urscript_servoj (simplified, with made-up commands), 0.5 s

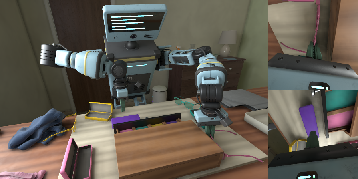R joints 145 33 -110 115 -74 77 -13, 444 -127 920, 0 0 -100, 100 -2 0, 0. L joints 133 19 -120 61 -75 77 20, 658 214 850, 3 15 -99, -31 -94 -15, 3. Torso joints 350. Base. Camera 1038 -188 1277, -90 19 -39, 22 97 -5
right: servoj([2.5278, 0.5834, -1.9122, 2.0087, -1.2927, 1.3435, -0.2202])
right: rq_move(255)
left: servoj([2.3136, 0.3293, -2.0913, 1.0636, -1.3127, 1.3470, 0.3428])
left: rq_move(248)
set_torso([0.350])
set_base([0.000, 0.000, 0.0000])

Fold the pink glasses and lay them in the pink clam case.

right: servoj([2.4807, 0.6470, -1.8030, 1.9663, -1.2455, 1.2914, -0.5870])
right: rq_move(128)
left: servoj([2.4170, 0.3282, -2.0967, 1.0677, -1.2471, 1.4226, 0.3193])
left: rq_move(247)
